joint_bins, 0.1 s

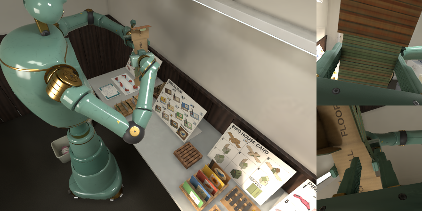R joints 49 47 -37 120 -87 60 -48, 394 -62 1444, 10 96 -25, -99 10 -1, 28. L joints 85 42 -94 102 13 39 51, 439 -10 1463, 0 -98 17, -100 0 -2, 81. Torso joints 607. Base. Camera 59 -878 1981, 36 59 -72, 89 -46 6

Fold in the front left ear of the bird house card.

128 128 128 128 128 128 128 53 128 128 128 128 128 128 128 164 128 128 128 128
